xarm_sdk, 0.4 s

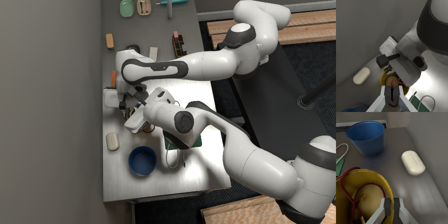R 762 -98 64, 21 75 -63, 96 -28 -1, 4. L 702 -51 218, 46 -60 -65, -79 -61 0, 3. Camera 674 347 1087, -8 -37 -93, -97 25 -1
right.set_servo_cartesian([762.1, -97.9, 64.5, -179.3, -51.1, 73.2])
right.set_gripper_position(42)
left.set_servo_cartesian([701.8, -51.1, 217.8, 179.7, -49.1, -52.1])
left.set_gripper_position(31)

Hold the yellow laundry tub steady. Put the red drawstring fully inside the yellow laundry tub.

right.set_servo_cartesian([762.1, -97.8, 63.9, -180.1, -51.1, 73.9])
right.set_gripper_position(5)
left.set_servo_cartesian([697.7, -48.7, 156.4, 179.6, -50.1, -49.1])
left.set_gripper_position(1)
